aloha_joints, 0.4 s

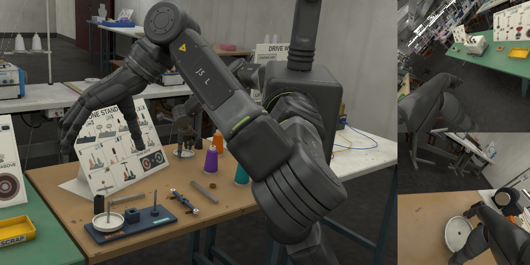R joints 78 66 -124 65 -117 59 -59, 373 -668 22, 0 0 -100, -16 -99 0, 96, tips 15 -12 123, 24 105 125, 6 106 126, -10 40 66, -22 39 60. L joints 115 91 -74 121 84 -99 43, 331 431 453, 0 -1 -100, -96 -29 0, 96, tips 15 12 123, 21 -106 124, 4 -106 125, -13 -107 122, -28 -104 102. Torso joints 378. Base. Camera 93 1070 711, 12 -94 -32, -99 -15 7
[2.003, 1.582, -1.287, 2.107, 1.469, -1.736, 0.754, 1.00, 0.015, 0.012, 0.123, 0.021, -0.106, 0.124, 0.004, -0.106, 0.125, -0.013, -0.107, 0.122, -0.028, -0.104, 0.102, 1.356, 1.156, -2.161, 1.130, -2.044, 1.022, -1.038, 1.00, 0.015, -0.012, 0.123, 0.024, 0.105, 0.125, 0.006, 0.106, 0.126, -0.010, 0.040, 0.066, -0.022, 0.039, 0.060, 0.378, 0.000, 0.000, 0.000]

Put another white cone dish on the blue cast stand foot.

[2.002, 1.582, -1.289, 2.109, 1.468, -1.735, 0.756, 1.00, 0.015, 0.012, 0.123, 0.021, -0.106, 0.124, 0.004, -0.106, 0.125, -0.013, -0.107, 0.122, -0.028, -0.104, 0.102, 1.324, 1.132, -2.166, 1.099, -2.034, 0.994, -1.026, 1.00, 0.015, -0.012, 0.123, 0.024, 0.106, 0.124, 0.006, 0.106, 0.126, -0.010, 0.040, 0.066, -0.021, 0.039, 0.059, 0.379, 0.000, 0.000, 0.000]
